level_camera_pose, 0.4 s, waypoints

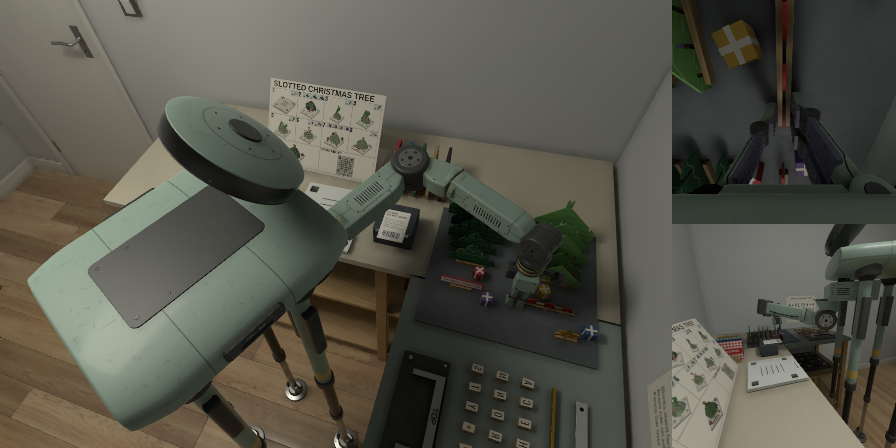R 393 1071 588, 0 100 0, -33 0 -94, 15. Base. Camera 1097, -7 77 63, 100 9 0
R598768397500600500467500406015 B500500500

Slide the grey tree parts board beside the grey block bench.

R589767388500600499466499406008
